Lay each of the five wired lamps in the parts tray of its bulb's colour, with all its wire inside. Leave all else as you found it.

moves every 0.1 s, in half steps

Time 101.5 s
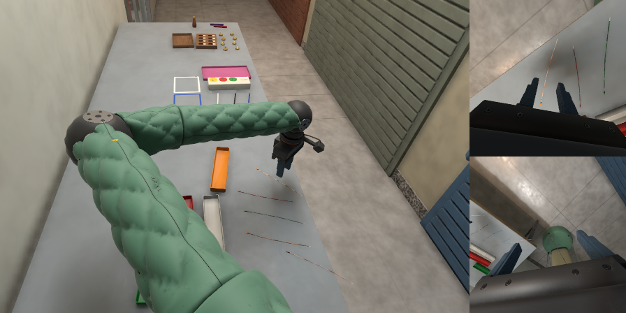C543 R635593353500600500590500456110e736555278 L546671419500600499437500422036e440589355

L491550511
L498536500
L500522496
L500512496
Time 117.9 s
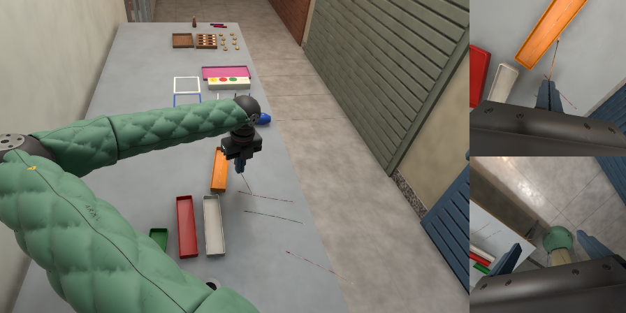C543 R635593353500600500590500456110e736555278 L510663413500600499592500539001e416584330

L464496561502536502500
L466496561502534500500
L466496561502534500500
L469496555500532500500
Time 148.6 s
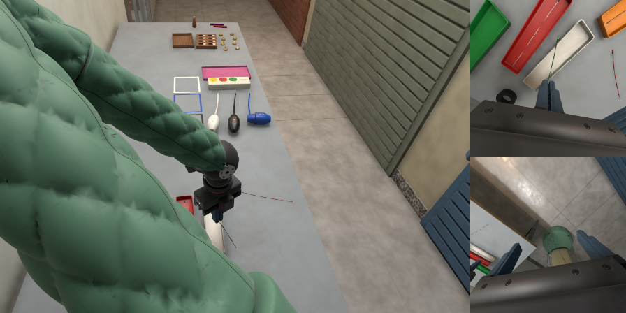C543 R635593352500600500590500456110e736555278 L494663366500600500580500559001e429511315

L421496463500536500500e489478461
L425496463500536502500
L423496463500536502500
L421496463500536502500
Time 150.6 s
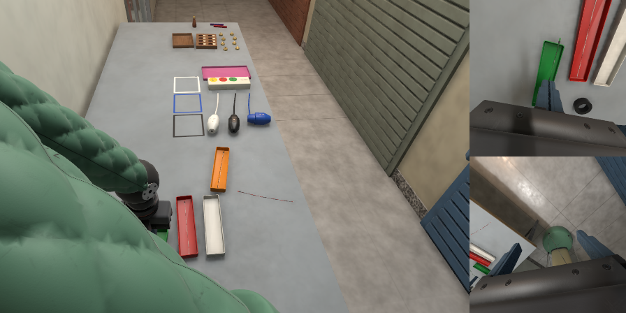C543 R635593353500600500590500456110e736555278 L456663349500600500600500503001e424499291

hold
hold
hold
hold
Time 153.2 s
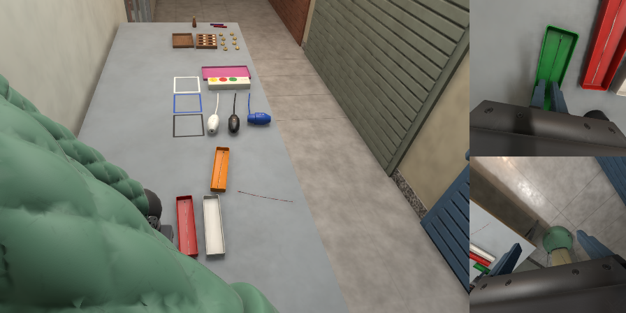C543 R635593353500600500590500456110e736555278 L456678344499600500600501505012e421509301

L504440498500498500524
L513432507500492500500
L525434516500486500500e516468483
L542454530500478498500e511492507
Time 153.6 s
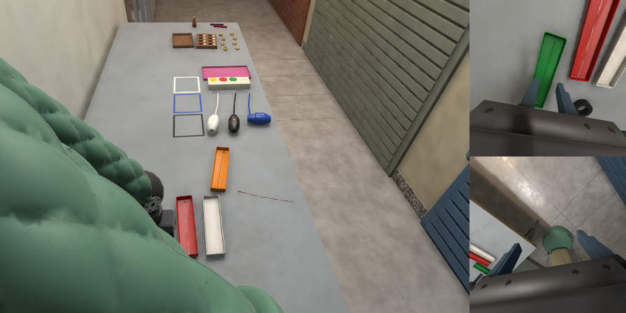C543 R635593352500600500590500455110e736555278 L459665346499600500599501511036e426499294

L554478543500470498500
L564494552500466500500
L567498554500466500500
L569498554500464500500e501542560
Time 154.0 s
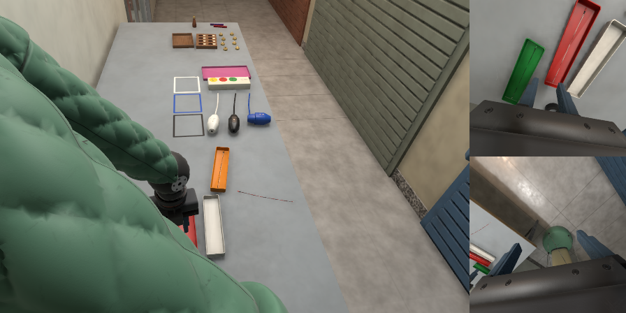C543 R635593353500600500590500456110e735555279 L472663357500600500594501534036e427503302

L572496553502464500500e505542563
L572494551502466500500e503544560
L571494555502464498500e505550563
L569498554500464498500e508552565
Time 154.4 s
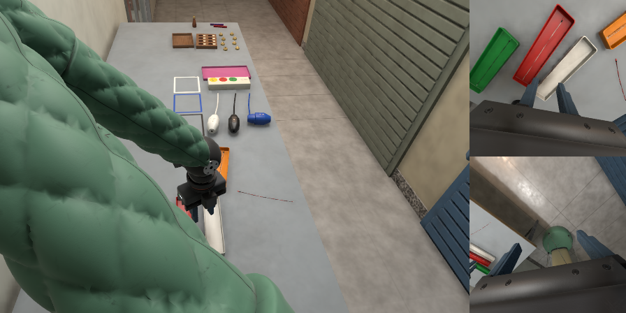C543 R635593352500600500590500455110e736555278 L488662370499600500581500559036e429510314

L570498552500464500500e512550565
L569498554502464500500e520546566
L569496554502464498500e528538567
L570496552500464498500e538532570
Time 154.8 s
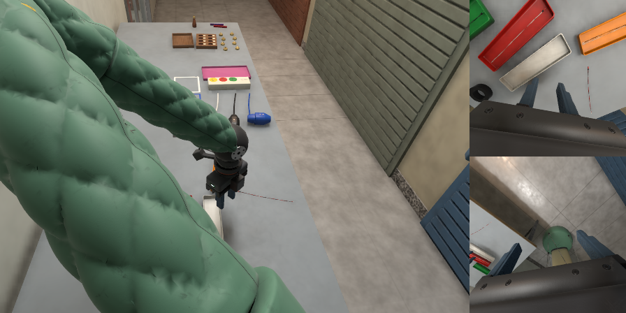C543 R635593353500600500590500456110e736555278 L503663383499600500561501579036e434517327

L572496553500464500500e552524573
L571496555502464500500e562518572
L569496554502466498500e568512568
L566496550502468498500
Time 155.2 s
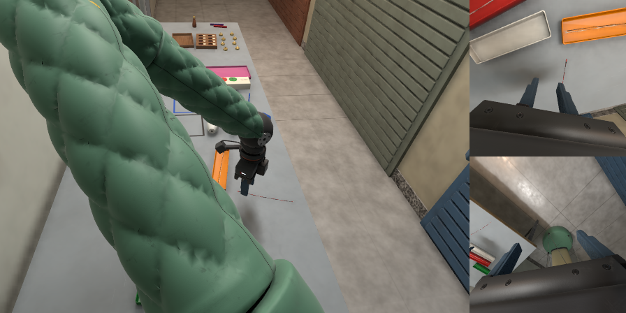C543 R635593353500600500590500456110e736555278 L518663395499600500538501593036e446518340

L557496541500470498500
L543496532500476498500
L530496523502484500500
L517496510
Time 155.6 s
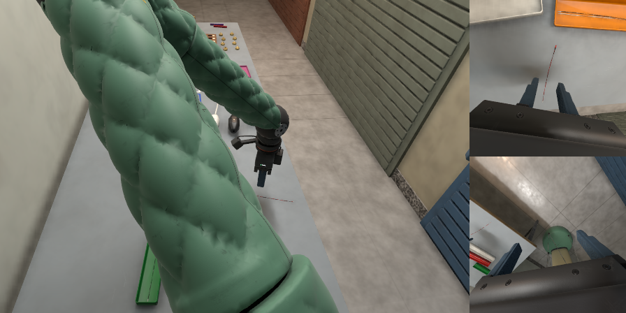C543 R635593353500600500590500456110e736555278 L528663403500600500520500598036e456518348

hold
hold
hold
L500496498
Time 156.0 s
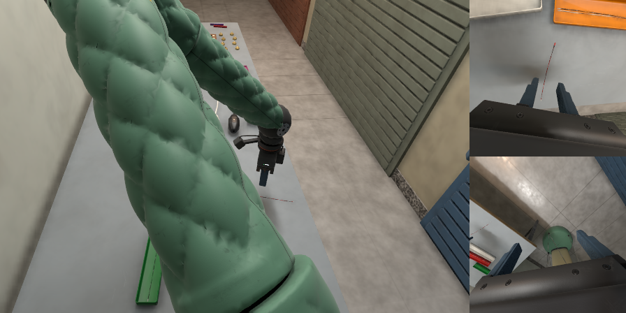C543 R635593352500600500590500455110e736555278 L529663404500600500520500598036e457518348

hold
L500496498
L498496498
hold
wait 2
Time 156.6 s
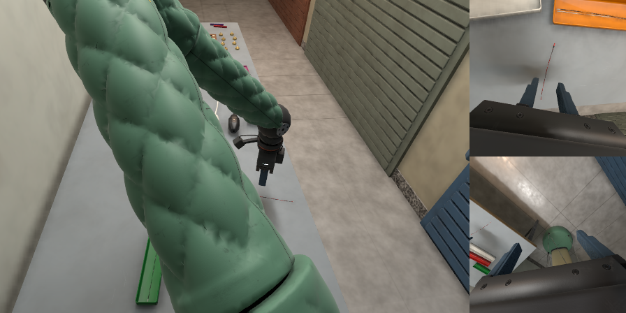C543 R635593353500600500590500456110e736555278 L529663404500600500520500598036e456518348

L507520495500500500478e528518529
L515546491e540526542
L519558492e544538548
L515562491e542540546
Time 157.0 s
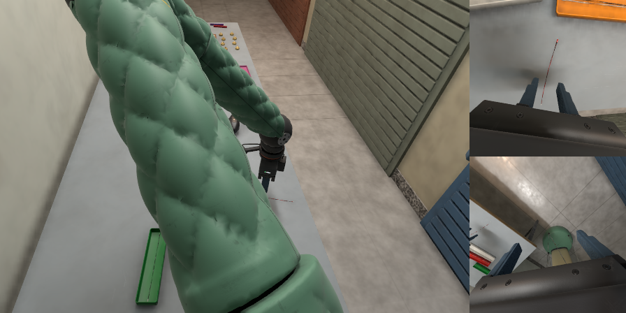C543 R635593353500600500590500456110e736555278 L531671403499600500520500598036e462521353

L509556493e535536539
L503544494500500498485e527536533
L500526496e520528524
L500514496e514524519
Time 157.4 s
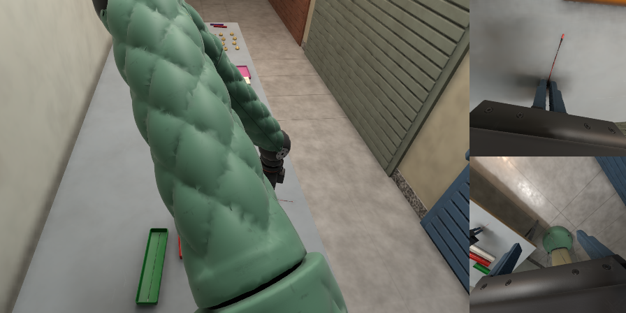C543 R635593353500600500590500456110e736555278 L532682402500600499520501598008e467526359

Le509518513
hold
hold
hold
hold
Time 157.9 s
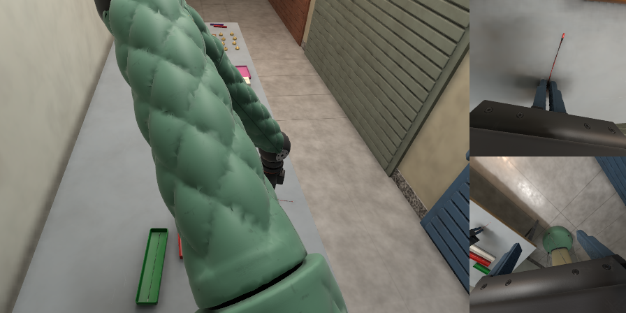C543 R635593353500600500590500455110e736555278 L532683402500600500520500598008e468527359

hold
L500498498500500500497
hold
hold
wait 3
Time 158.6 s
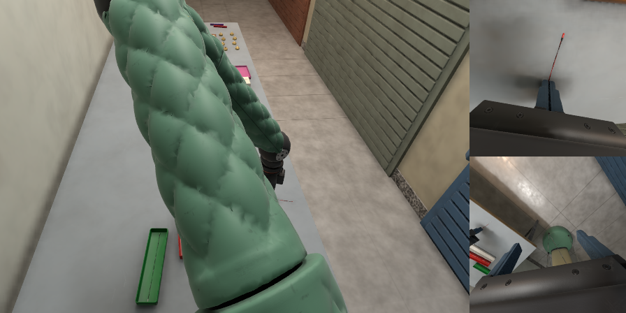C543 R635593353500600500590500456110e736555279 L532683403500600499520500598001e467527359

L500486496
L500472496
L500452498
L498438496
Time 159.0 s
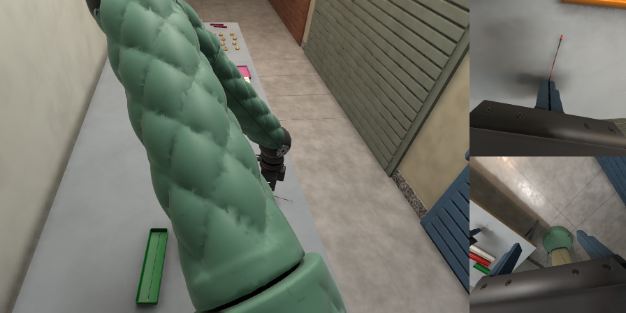C543 R635593353500600500590500456110e736555278 L532678403500600500520500598001e465524356

L491432491502508500500
L479432488502516500500e465482469
L463446483500522502500
L452464480500528502500
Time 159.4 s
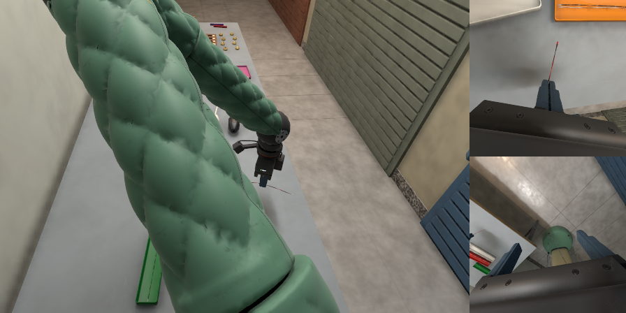C543 R635593352500600500590500456110e736555278 L527664400500600500530500595001e455519347

L442482477500532500500
L438494474500534500500
L434496472500536502500e448522469
L436496470500538502500e453518468
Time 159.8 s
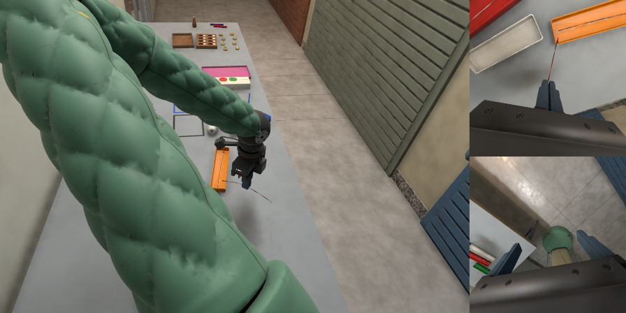C543 R634593353500600500590500456110e736555278 L514663395500600500554500584001e439522337

L438496472500536500500e455518466
L434496472500536500500
L434496472500536502500
L436496472500536502500
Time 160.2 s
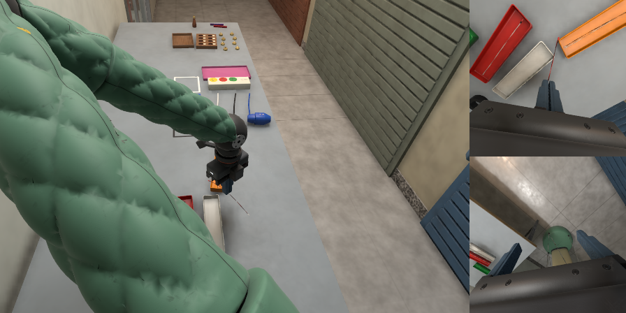C543 R635593352500600500590500455110e736555278 L500663390501600500575499566001e428524325

L436496472500536502500e477498468
L434496472500536502500e481492468
L438496472500536502500e483494470
L438496472500536500500e483494470
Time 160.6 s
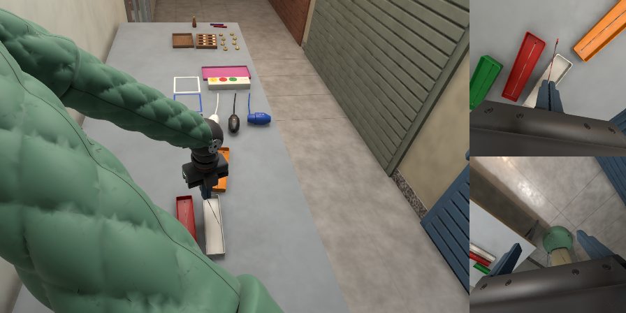C543 R635593353500600500590500456110e736555278 L485663384500600500590500543001e423520315

L442496475500532500500
L448496477500528502500
L460498480500522502500
L473498486500516500500
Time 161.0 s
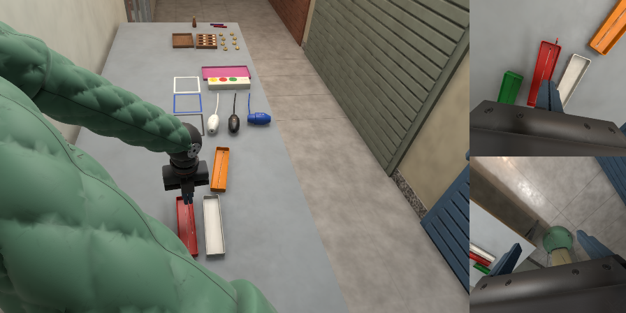C543 R635593352500600500590500456110e736555278 L474663380500600500598500522001e421516308

L487496491500508500500
hold
hold
hold
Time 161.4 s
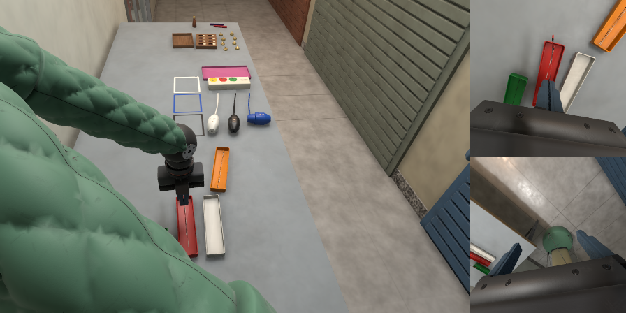C543 R635593353500600500590500456110e736555278 L472663379500600500598500519001e420516307

hold
hold
hold
hold
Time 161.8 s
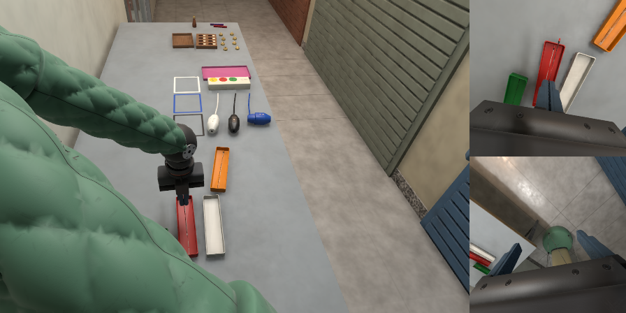C543 R635593353500600500590500456110e736555278 L472663379500600500598500519001e420516307

hold
hold
hold
hold
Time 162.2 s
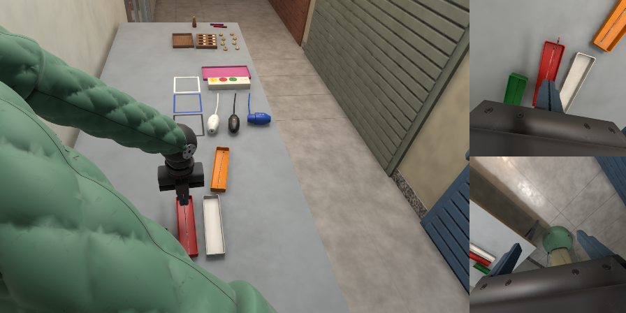C543 R635593353500600500590500456110e736555278 L472663379500600500598500519001e420516307

hold
hold
hold
hold
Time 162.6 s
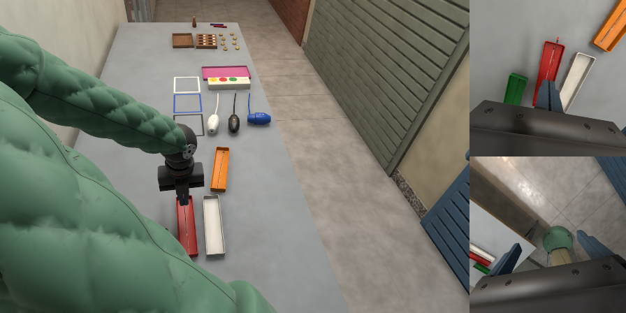C543 R635593353500600500590500456110e736555278 L472663379500600500598500519001e420516307

hold
hold
L506508478
L507520462
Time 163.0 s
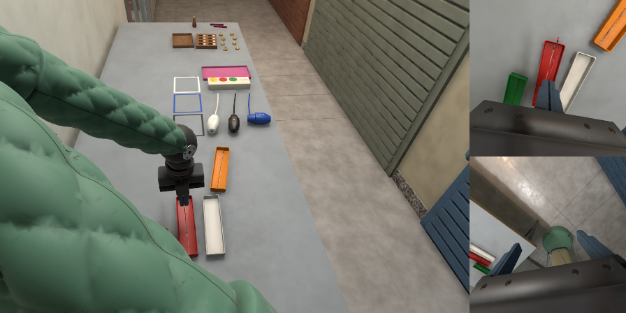C543 R635593353500600500590500456110e736555278 L473664377500600500598500519001e420516307

L505532470
L503542488e495540532
L500548496e493550536
L500548498e491552533
